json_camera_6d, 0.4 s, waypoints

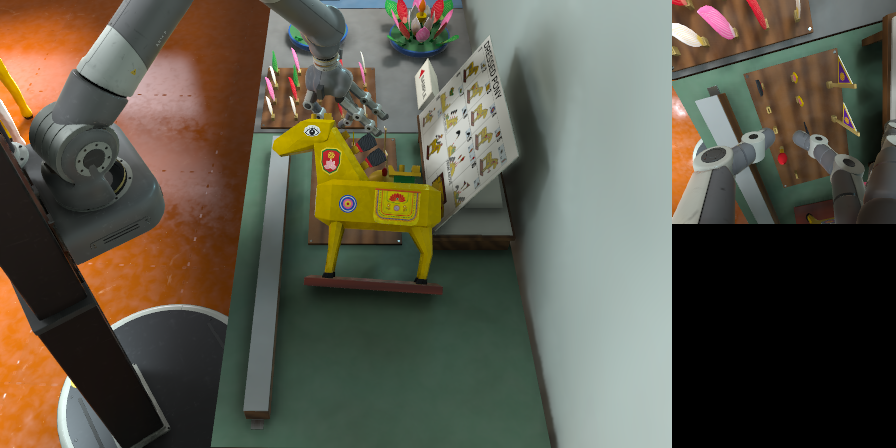R -7 -267 1637, 9 62 78, 94 20 -26, 23, tips 0 -24 176, 30 125 157, 0 22 178, -30 125 157. Base. Camera 1266, -1 -63 -78
{"arm": {"position": [-0.007, -0.267, 1.637], "rotation": [0.317, -0.758, 0.570, 0.944, 0.198, -0.262], "gripper": 0.023, "thumb": [0.000, -0.024, 0.176], "index": [0.030, 0.125, 0.157], "middle": [0.000, 0.022, 0.178], "ring": [-0.030, 0.125, 0.157]}, "base": [0.000, 0.000, 0.000]}

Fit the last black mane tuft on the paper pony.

{"arm": {"position": [-0.029, -0.263, 1.732], "rotation": [0.055, -0.836, 0.546, 0.985, -0.044, -0.167], "gripper": 0.022, "thumb": [0.000, -0.025, 0.175], "index": [0.030, 0.124, 0.158], "middle": [0.000, 0.021, 0.178], "ring": [-0.030, 0.124, 0.157]}, "base": [0.000, 0.000, -0.001]}
